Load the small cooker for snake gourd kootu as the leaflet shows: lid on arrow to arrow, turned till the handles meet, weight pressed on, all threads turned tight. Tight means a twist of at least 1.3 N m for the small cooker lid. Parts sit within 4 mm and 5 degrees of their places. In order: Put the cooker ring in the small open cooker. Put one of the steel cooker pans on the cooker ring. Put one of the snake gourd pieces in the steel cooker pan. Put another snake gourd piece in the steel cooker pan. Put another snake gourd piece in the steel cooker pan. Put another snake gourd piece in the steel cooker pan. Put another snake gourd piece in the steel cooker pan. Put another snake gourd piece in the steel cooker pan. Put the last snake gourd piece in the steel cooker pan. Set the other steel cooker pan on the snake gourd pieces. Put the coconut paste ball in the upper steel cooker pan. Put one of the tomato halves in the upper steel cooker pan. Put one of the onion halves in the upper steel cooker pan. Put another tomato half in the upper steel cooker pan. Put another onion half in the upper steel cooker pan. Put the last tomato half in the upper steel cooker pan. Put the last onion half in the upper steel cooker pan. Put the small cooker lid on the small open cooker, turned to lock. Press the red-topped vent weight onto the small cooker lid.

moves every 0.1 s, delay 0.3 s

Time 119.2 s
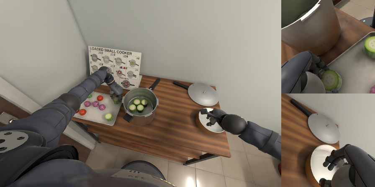C553 R594648313499600500551500586026t515527625i524568625m507567626r490540566l479539559e630577230 L452671367478597490409483538026t515482624i515425625m506456572r490460564l479461557e421600312

Lm500500497l500500498
Lm500500497r500499497l500500498
L500499500
L500493500m500500497r500499497l500499498
L500484500
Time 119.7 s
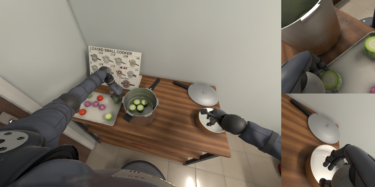C553 R594648313499600500551500586026t515527625i524568625m507567626r490540566l479539559e630577230 L452671367478597490409483538026t515481624i515425625m506456567r490460560l479460554e421600312

L500471500
L500458500m500499499r500499499l500499499
L500449499
L501445498
L507446494r500498499
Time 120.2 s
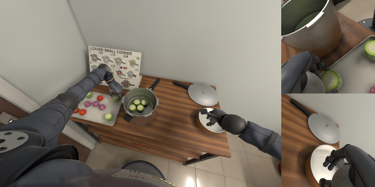C553 R594648313499600500551501586026t515527625i524568625m507567626r490540566l479539559e630577230 L452664367478597490409483538025t515481624i515425625m506456564r490459557l478459552e418599312

L515450487e489489502
L526464477
L536479469
L542491464
L543496464500500500500
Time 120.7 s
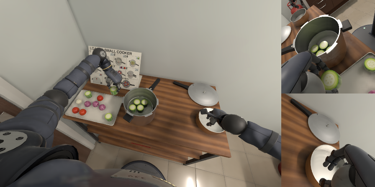C553 R594648313499600500551501586026t515527625i524568625m507567626r490540566l479539559e630577230 L457634363478597491409483538026t515481624i515425625m506455563r490457556l478458551e409593312

L542499464
L540500466
L534500470
L527499476
L519500484
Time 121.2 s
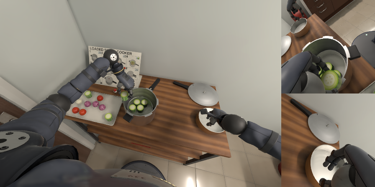C553 R594648313499600500551501586026t515527625i524568625m507567626r490540566l479539559e630577230 L476630345477597491409482538026t515481624i515425625m506455563r490457556l478458551e412599309

L511500491
L505500496
L501500498
hold
hold
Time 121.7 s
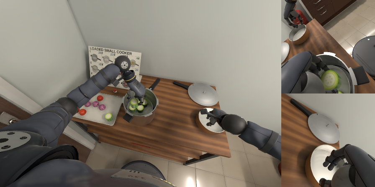C553 R594648313499600500551500586026t515527625i524568625m507567626r490540566l479539559e630577230 L489630334477597491409482538026t515481624i515425625m506455563r490457556l478458551e418603309

L499505501
L499513501
L499524501
L499534500499500500500
L499541500
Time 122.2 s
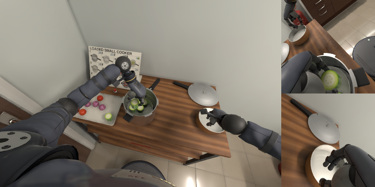C553 R594648313499600500551500586026t515527625i524568625m507567626r490540566l479539559e630577230 L490631334478597491409483538026t515481624i515425625m506455563r490457556l478458551e418603308

L500543500
L500541499
L500537499
L500529500
L500521500
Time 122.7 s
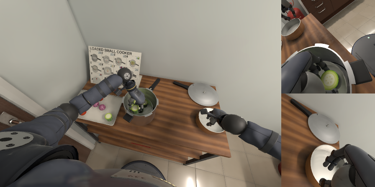C553 R594648313499600500551500586026t515527625i524568625m507567626r490540566l479539559e630577230 L489650334477597489409483538026t515481624i515425625m506455563r490457556l478458551e418608304

L500514500
L500510500t500492499i501509499
Lt500497500i500503500
Lt500501500i500499500
Lt500502500i500498500
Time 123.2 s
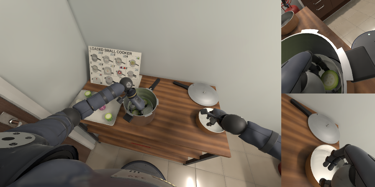C553 R594648313499600500551500586026t515527625i524568625m507567626r490540566l479539559e630577230 L489664334477597489409483538026t515481624i515425625m506455563r490457556l478458551e420611301

Lt500503500i500497500
hold
hold
Lt500501500m500501504r500502504l501502502
Lm500502507l501503503
Lm500502507r500502507l500502505
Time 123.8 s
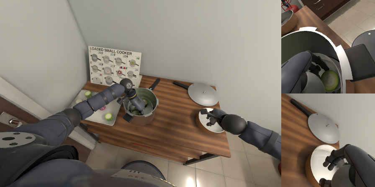C553 R594648313499600500551500586026t515527625i524568625m507567626r490540566l479539559e630577230 L489665334478597490409483538031t515485625i514421625m506455563r490457556l478458551e420612300

Lm500500506r500500504
Lm500499504r500500504l500500503
Li501499500m500499503
Lr500500502l501500502
L500495500m500500501
